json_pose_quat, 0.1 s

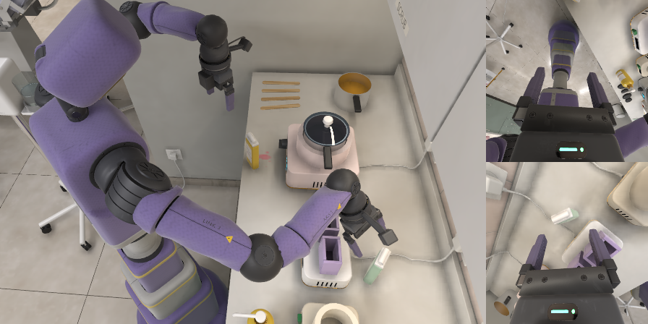R 384 -455 198, 16 -49 -86, -98 3 -20, 68. L 328 -7 354, 0 0 -100, 0 -100 0, 68. Camera -29 -554 946, 37 48 -80, 76 -64 -4
{"right": {"position": [0.384, -0.455, 0.198], "rotation": [0.111, 0.654, -0.708, 0.244], "gripper": 0.068}, "left": {"position": [0.328, -0.007, 0.354], "rotation": [0.002, -1.000, 0.000, 0.000], "gripper": 0.068}}

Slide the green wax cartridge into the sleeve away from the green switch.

{"right": {"position": [0.400, -0.468, 0.209], "rotation": [0.175, 0.706, -0.626, 0.281]}, "left": {"rotation": [0.001, -1.000, 0.000, 0.000]}}
